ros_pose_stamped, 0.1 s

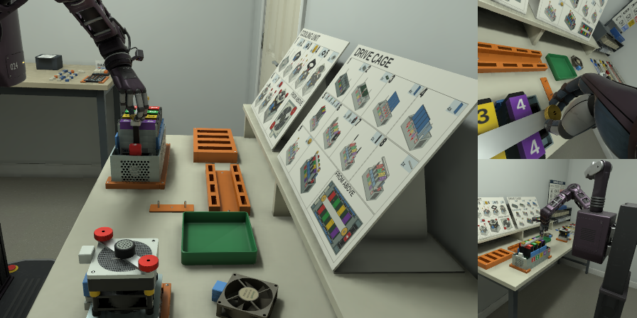R 455 -184 177, 0 0 -100, 58 -81 0, 19, tips 12 23 104, 20 54 105, 5 55 105, -9 36 47, -18 35 43. Base. Camera 586 -1164 458, 12 92 -37, 99 -11 6
pose: {position: {x: 0.4553, y: -0.1839, z: 0.1770}, orientation: {x: -0.952, y: -0.307, z: 0.001, w: 0.002}}
gripper: {position: 0.0190}
thumb: {thumb_x: 0.0120, thumb_y: 0.0231, thumb_z: 0.1041}
index: {index_x: 0.0205, index_y: 0.0545, index_z: 0.1050}
middle: {middle_x: 0.0054, middle_y: 0.0551, middle_z: 0.1047}
ring: {ring_x: -0.0089, ring_y: 0.0359, ring_z: 0.0471}
little: {little_x: -0.0183, little_y: 0.0348, little_z: 0.0428}
base: {forward: 0.0000, left: 0.0000, turn_left: 0.000}

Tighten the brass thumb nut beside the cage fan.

pose: {position: {x: 0.4554, y: -0.1854, z: 0.1773}, orientation: {x: -0.942, y: -0.336, z: 0.001, w: -0.002}}
gripper: {position: 0.0226}
thumb: {thumb_x: 0.0120, thumb_y: 0.0211, thumb_z: 0.1041}
index: {index_x: 0.0205, index_y: 0.0575, index_z: 0.1050}
middle: {middle_x: 0.0054, middle_y: 0.0581, middle_z: 0.1047}
ring: {ring_x: -0.0091, ring_y: 0.0361, ring_z: 0.0469}
little: {little_x: -0.0178, little_y: 0.0348, little_z: 0.0434}
base: {forward: 0.0000, left: -0.0001, turn_left: 0.000}
